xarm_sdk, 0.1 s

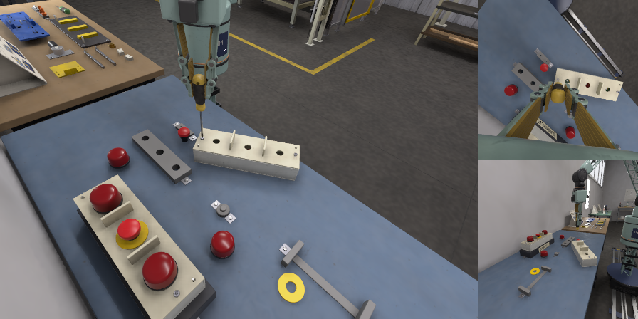R 646 -549 238, 0 1 -100, 79 61 0, 31. Base. Camera 1085 -895 569, -43 53 -74, 72 69 8
arm.set_servo_cartesian([646.0, -549.3, 237.6, 179.8, -0.3, 127.4])
arm.set_gripper_position(147)
base.move(0.0, 0.0, 0.0)

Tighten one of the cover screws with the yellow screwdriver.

arm.set_servo_cartesian([644.9, -550.1, 237.6, 179.8, -0.3, 147.4])
arm.set_gripper_position(99)
